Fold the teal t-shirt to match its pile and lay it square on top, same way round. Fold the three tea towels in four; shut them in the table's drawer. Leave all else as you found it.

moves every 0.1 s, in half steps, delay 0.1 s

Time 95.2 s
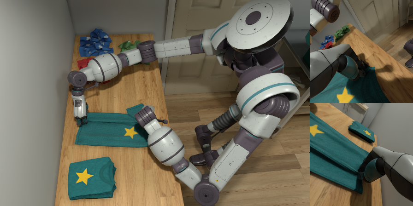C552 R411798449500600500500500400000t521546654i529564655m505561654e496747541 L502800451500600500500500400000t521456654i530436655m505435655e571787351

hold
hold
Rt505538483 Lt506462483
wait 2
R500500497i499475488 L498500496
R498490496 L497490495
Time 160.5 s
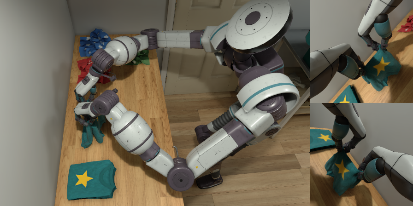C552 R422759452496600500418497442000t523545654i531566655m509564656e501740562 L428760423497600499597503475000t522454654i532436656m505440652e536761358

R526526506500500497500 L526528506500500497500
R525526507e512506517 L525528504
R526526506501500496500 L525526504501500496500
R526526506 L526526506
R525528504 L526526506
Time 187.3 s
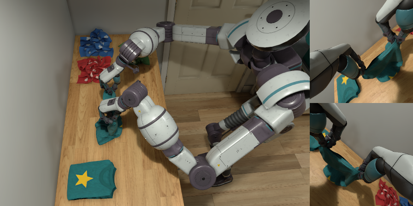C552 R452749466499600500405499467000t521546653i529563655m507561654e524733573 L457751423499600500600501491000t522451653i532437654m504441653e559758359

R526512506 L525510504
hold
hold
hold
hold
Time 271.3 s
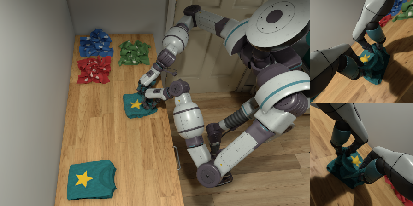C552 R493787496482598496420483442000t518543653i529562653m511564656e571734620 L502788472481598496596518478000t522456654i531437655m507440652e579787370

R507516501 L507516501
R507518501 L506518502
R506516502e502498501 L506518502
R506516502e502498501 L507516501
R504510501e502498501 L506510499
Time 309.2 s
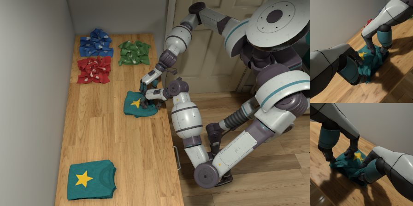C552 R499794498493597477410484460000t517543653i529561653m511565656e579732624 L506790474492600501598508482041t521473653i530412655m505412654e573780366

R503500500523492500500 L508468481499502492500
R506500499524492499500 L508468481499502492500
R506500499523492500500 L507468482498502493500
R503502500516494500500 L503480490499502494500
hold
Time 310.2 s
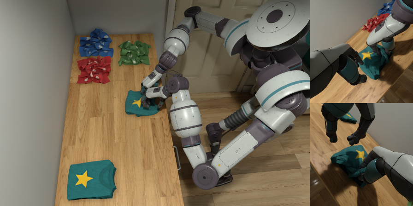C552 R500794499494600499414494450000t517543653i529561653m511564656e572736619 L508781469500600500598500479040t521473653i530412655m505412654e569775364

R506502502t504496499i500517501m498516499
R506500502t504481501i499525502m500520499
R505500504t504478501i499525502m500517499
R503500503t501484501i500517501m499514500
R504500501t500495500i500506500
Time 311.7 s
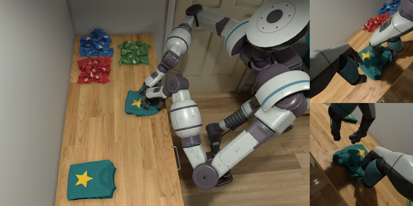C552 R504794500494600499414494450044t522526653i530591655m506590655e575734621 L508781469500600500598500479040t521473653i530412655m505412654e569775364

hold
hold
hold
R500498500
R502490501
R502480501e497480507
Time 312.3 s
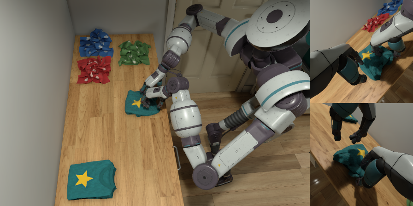C552 R505794500494600499414494450044t522526653i530591655m506590655e575733622 L508781469500600500598500479040t521473653i530412655m505412654e569775364

R503474503e498480506
R503472503
R503472503500500500500
R503474503
R503474503
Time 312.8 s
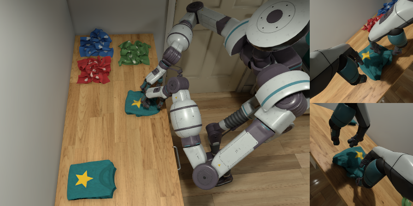C552 R505788501493600499414494450044t522526653i530591655m506590655e575730623 L508781469500600500598500479040t521473653i530412655m505412654e569775364

R502472504
R491468511500498497500
R482468519501496496500
R476466524501494496500
R476466527502494494500
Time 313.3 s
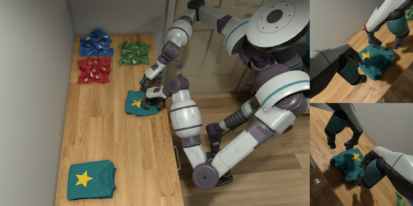C552 R504780503495600499414495449044t522526653i530591655m506590655e575725624 L508781469500600500598500479040t521473653i530412655m505412654e569775364

R476464527501494493500
R477468525501494493500
R485478516
hold
R500500500
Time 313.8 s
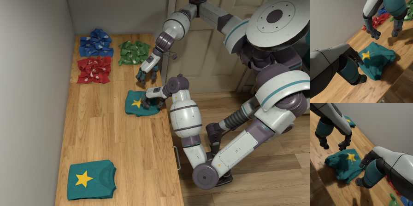C552 R499772509500600500417500444044t522526653i530591655m506590655e576719626 L508781469500600500598500479040t521473653i530412655m505412654e569775364

hold
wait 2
R484492523t500497500i500502500m500503500 L472500513500508500500t500503500i500497500m500497500
R466484545 L443498523500514500500
R455480562i500502500 L425496532500518500500
R455482562m500501500 L425498532500518500500e461472523
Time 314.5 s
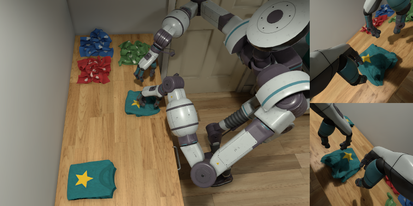C552 R495770515500600500417500444048t522524653i530592655m506593655e578717627 L501780472500600500596500473045t521475653i530409655m505409654e567773365

R458480559 L427498534500518500500
R459478557 L429498530500518503500
R457480560500504500500 L435504527500518503500
R455480566500510500500 L442512525502516501500
R455480566500512500500 L446518523502514501500
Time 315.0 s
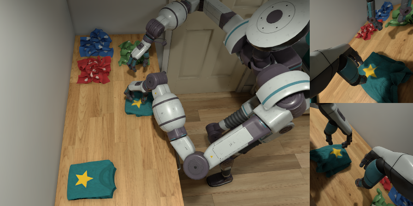C552 R485766529500600500417500445049t522523653i530593655m506593655e582710630 L485781479500600499591499460046t521475653i530409655m505409654e558767372

R453480565502512501500 L446520523502512501500
R453480565502512501500 L447520521502512501500
R453480565500512500500 L450522521502512501500
R456478567500516500500 L465536515
R463478562502520501500 L484550507e506510505
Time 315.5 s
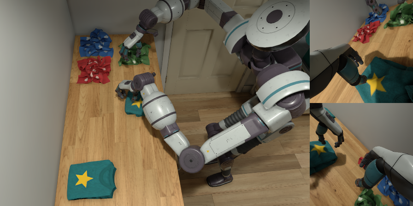C552 R472760547500600500411500455049t522523653i530593655m506593655e584707631 L470786485500600499586499449046t521475653i530409655m505409654e553765379

R477484538502516501500 L499540502e510512498
R492492514 L501514498
hold
hold
hold
hold
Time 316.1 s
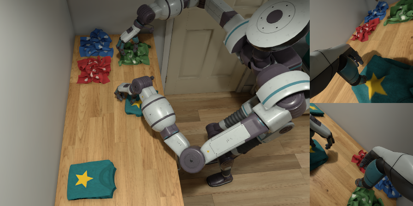C552 R468757554500600500407500463049t522523653i530593655m506593655e585706631 L469792486500600500586500449046t521475653i530409655m505409654e554767379

L500512500
L501522498500502500500
L501530498
L500524500
L500516500
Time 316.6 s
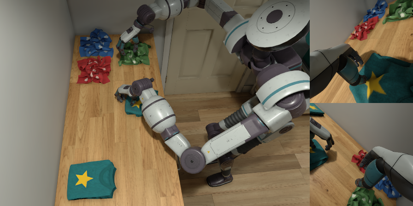C552 R468758554500600500407500463049t522523653i530593655m506593655e585706631 L469797485500600500585500448046t521475653i530409655m505409654e556768379

hold
hold
hold
Lt501499500
L500504500
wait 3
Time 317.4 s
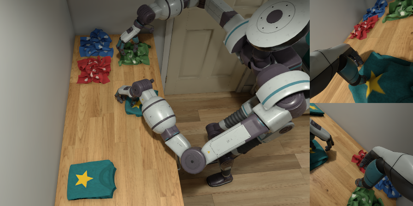C552 R468758554500600500407500463049t522523653i530593655m506593655e585706631 L469798485500600500585500448046t521475653i530409655m505409654e556769379

L500504500
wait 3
Li500501500
Lt500496500i500505500m500504500
Lt500495500i500506500m500505500
Li500506500
Lt500496500i500506500m500505500
Lt500496500i500506500m500505500
Lt500495500i500506500m500505500
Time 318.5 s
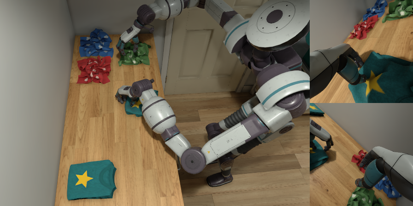C552 R468758554500600500407500463049t522523653i530593655m506593655e585706631 L470798485500600500585500448037t521472653i530415655m505413654e556769379

L499504502t500495500i500506500m500505500
Lt500495500i500506500m500505500
L500504500t500494500i500506500m500505500
L498504499t501494500i500506500m500505500
Lt501494500i500506500m500505500
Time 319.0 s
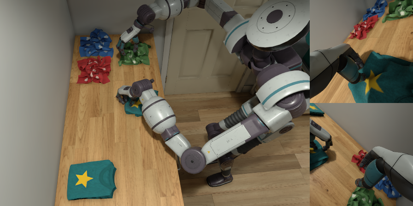C552 R468757554500600500407500463049t522523653i530593655m506593655e585706631 L469798486500600500585500448024t521467654i530425655m505421654e556769379

Lt500493500i500507500m500505500
Lt500493499i500507499m500505500
Lt500492499i500507499m500505500
Lt500492499i500507499m500505500
Lm500506500
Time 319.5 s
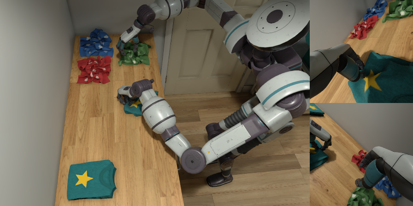C552 R468757554500600500407500463049t522523653i530593655m506593655e585706631 L469798485500600500585500448007t521460654i530435655m505430655e556769379

L500504500t500499500m500506500
Lm500506500
Lt501494499i500505499m501502499
Lt502480494i499513495m501505497
Lt504467488i498520491m501508495
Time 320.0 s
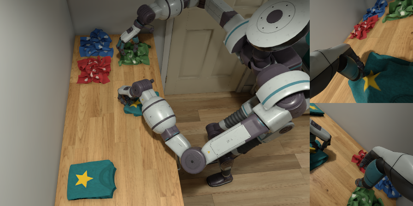C552 R468758554500600500407500463049t522523653i530593655m506593655e585706631 L469798485500600500585500448001t521459654i530438655m505437655e556769379

Lt505462484i498525488m501511494
hold
hold
Lt505463484
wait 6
L500506500
hold
L500504500
hold
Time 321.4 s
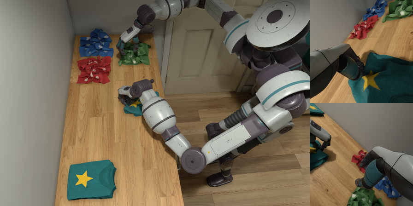C552 R468757554500600500407500463049t522523653i530593655m506593655e585706631 L470798485500600500585500448000t520456654i530438655m506438654e556769379

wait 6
L495490493500494500500
L491482485500486500500
L493484477500480500500
L501494473500478500500
L504496473500478500500
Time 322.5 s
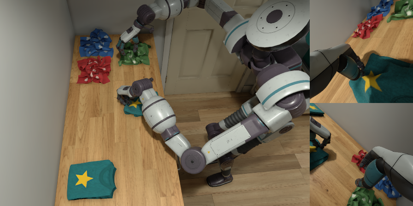C552 R468758554500600500407500463049t522523653i530593655m506593655e585706631 L468796484500600500588500453000t520456654i530438655m506438654e556769379

L503496471500478500500
L503498471500478500500t506463484
L504500473500478500500
L504500473499476502500
L503498471499476502500
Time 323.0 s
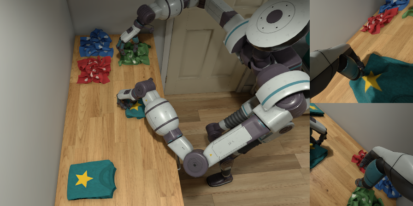C552 R468758554500600500407500463049t522523653i530593655m506593655e585706631 L469795476500600501596500473000t520456654i530438655m506438654e559772377

L504498473498478499500
L503498471498478499500e503500493
L503498471500476500500
L504498470500476500500
L512498463498480499500
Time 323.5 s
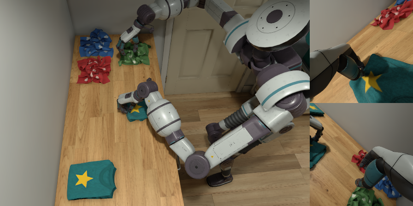C552 R468758554500600500407500463049t522523653i530593655m506593655e585706631 L470795468500600501600500494000t520456654i530438655m506438654e562773375

L516500454497484500500
L520502449499484502500m500510494
L520500449500486500500
L519500448498484499500e521502468
L520500449498484499500e519500469
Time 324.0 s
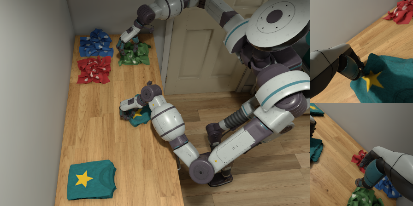C552 R468758554500600500407500463049t522523653i530593655m506593655e585706631 L474795457500600500600500510000t519455653i530438655m505438654e567776370

L520502449498484499500e522504469
L520500449500486500500e523506472
L519500448500486500500e523504472
L519500448500484500500e523504472
L520500449498484499500e523502475
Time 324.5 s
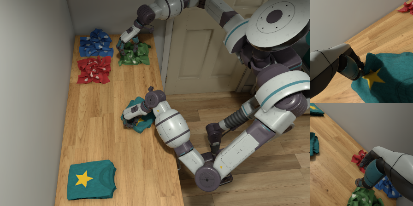C552 R468758554500600500407500463049t522523653i530593655m506593655e585706631 L479795444500600501597500523000t519455653i530438655m504438653e573777362

L520500449498484499500e523502475
L520500449498484499500
L518502453500486500500
L511500470500492500500
hold
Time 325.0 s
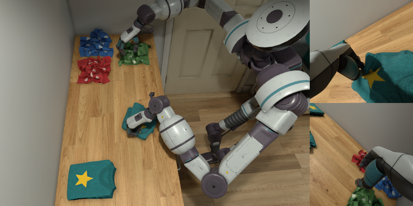C552 R468758554500600500407500463049t522523653i530593655m506593655e585706631 L484795431500600500593500536000t519455653i530438655m504438654e579778355

L500500500
L499500502498500499500
hold
hold
hold
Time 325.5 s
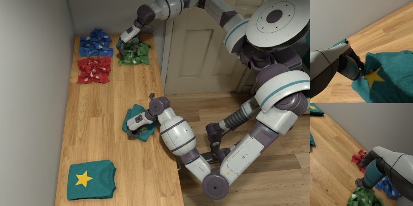C552 R468758554500600500407500463049t522523653i530593655m506593655e585706631 L485795430500600500593500537000t519455653i530438655m504438654e580778355

hold
L500500500
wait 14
L507500475
L515500453500498500500
L520498437e537490450
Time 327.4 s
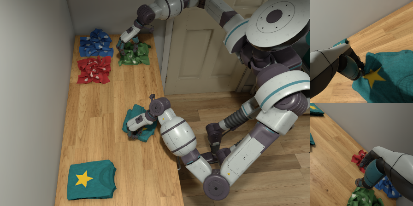C552 R467758554500600500407500463049t522523653i530593655m506593655e585706631 L485795427500600500593500537000t519455653i530438655m504438654e580778354

L520500437e537488450
L517500437500498500500e539488452
L518500440e538490456
L518498440e538486456
L520500439500498500500e539486457
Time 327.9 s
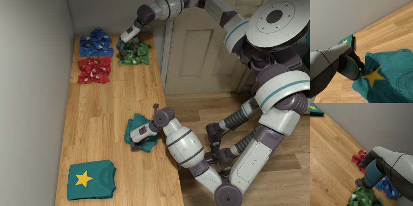C552 R468758554500600500407500463049t522523653i530593655m506593655e585706631 L490794411500600500592500539000t519455653i530438655m504438654e590775342

L519498438
L518500440
L516498439498498499500
L518500440
L518498440500498500500
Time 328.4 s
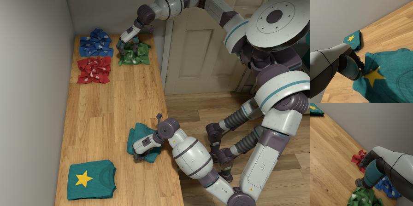C552 R468757554500600500407500463049t522523653i530593655m506593655e585706631 L494794397500600500592500540000t519455653i530438655m504438654e601772331

L519498438e545474460
L518500440t507463484e544472461
L513500439500502500500e543472463
L511502442e540474466
L509500441500502500500
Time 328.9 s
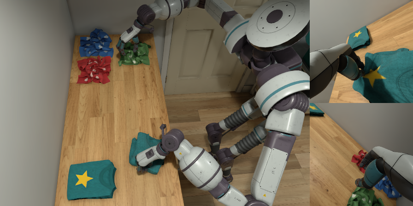C552 R468758554500600500407500463049t522523653i530593655m506593655e585706631 L499794380500600500592500540000t519455653i530438655m504438654e612766322

L512498440500502500500
L513498439500502500500
L512498440500502500500
L510500443500502500500
L506500464
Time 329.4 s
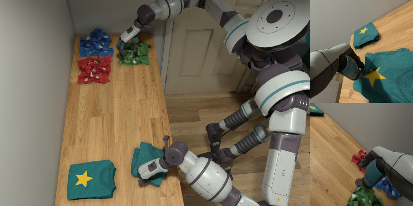C552 R468758554500600500407500463049t522523653i530593655m506593655e585706631 L502794365500600500592500538000t519455653i530438655m504438654e623759314

hold
L500502500
hold
hold
hold
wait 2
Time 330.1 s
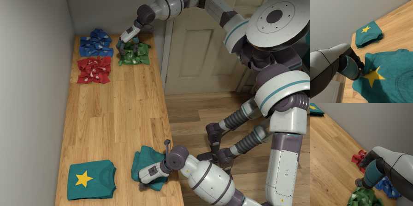C552 R468758554500600500407500463049t522523653i530593655m506593655e585706631 L502794362500600500593500538000t519455653i530438655m504438654e626757312

L493500502500508500500
L485498503500512500500
L480498502500514500500
L480498502500516500500
L482500503500516500500
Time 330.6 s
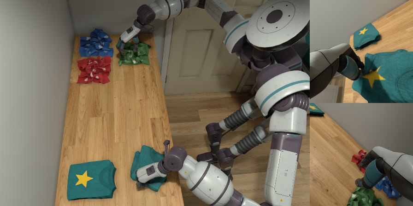C552 R468758554500600500407500463049t522523653i530593655m506593655e585706631 L499794362500600500595500530000t519455653i530438655m504438654e624756312

L482498503500516500500
L482498503500514500500
L482498503499514502500e490490497
L481498508502516501500
L478494511502520501500
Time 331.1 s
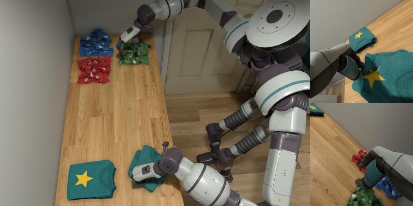C552 R468758554500600500407500463049t522523653i530593655m506593655e585706631 L495794363500600499599500517000t519455653i530438655m504438653e622755312

L479496514500520500500
L479494514500520500500
L479496514500520500500
L477494512502520501500
L479494514502518501500
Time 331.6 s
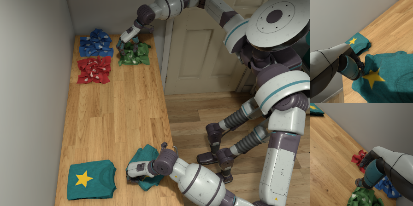C552 R468758554500600500407500463049t522523653i530593655m506593655e585706631 L489793366500600499600500499000t519455653i530438655m504438653e617754313

L479494514500518500500
L479494514500520500500
L477490515500520500500
L479490514500518500500
L477488515502518501500
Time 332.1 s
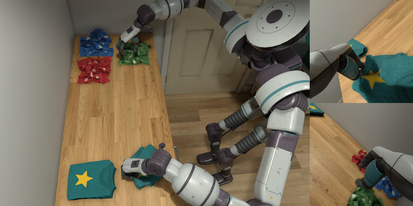C552 R468758554500600500407500463049t522523653i530593655m506593655e585706631 L484791370500600500598500482000t519455653i530438655m504438653e612754314

L479488514502518501500
L479488514500518500500
L479488514500518500500
L479490514500518500500
L488494508
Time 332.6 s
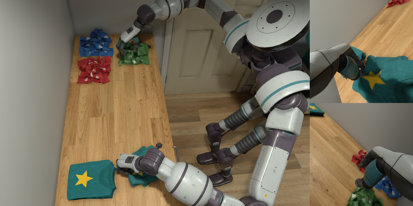C552 R468758554500600500407500463049t522523653i530593655m506593655e585706631 L478788374500600500594500467000t519455653i530438655m504438653e605753316

L495496503
hold
hold
hold
hold
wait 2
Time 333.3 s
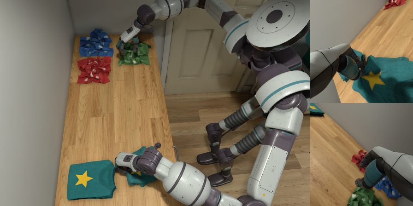C552 R468758554500600500407500463049t522523653i530593655m506593655e585706631 L477787375500600500593500464000t519455653i530438655m504438653e603753317

L495490496500504500500
L492478494500506500500
L488470493500506500500
L489472494500506500500
L489472494500506500500
L487474494500506500500
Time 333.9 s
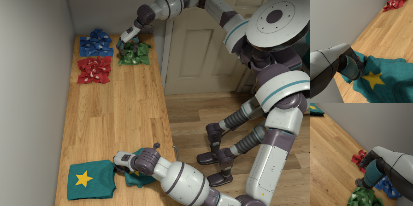C552 R468758554500600500407500463049t522523653i530593655m506593655e585706631 L475783373500600500592500461000t519455653i530438655m504438653e601751317

L481476492500506500500
L476482491500506500500
L473486491500506500500
L473484491500504500500e475486506
L473484491500504500500
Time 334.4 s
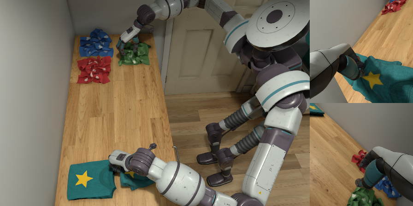C552 R468758554500600500407500463049t522523653i530593655m506593655e585706631 L470777371500600500589500455000t519455653i530438655m504438653e596749319

L473486491500504500500
L471492492500504500500
L468496492
L463500491
L462500493
